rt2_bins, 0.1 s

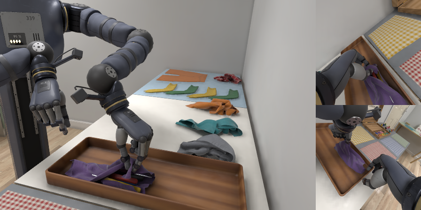R 461 -14 118, 15 23 -96, 86 -50 1, 17, tips 15 24 124, 15 69 125, 6 43 74, -10 41 66, -22 39 60. L 670 57 72, 6 -12 -99, -91 -41 0, 0, tips 16 -40 123, 17 -55 124, 7 -45 63, -10 -43 56, -22 -42 51. Base. Camera 1056 -220 401, -69 64 -34, 67 74 4

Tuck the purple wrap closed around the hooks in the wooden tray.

0 128 128 128 128 128 128 211 128 128 128 128 128 128 128 128 128 128 128 128 128 128 128 128 128 129 128 128 128 255 128 128 128 128 128 128 128 128 128 128 128 128 128 128 128 128 128 128
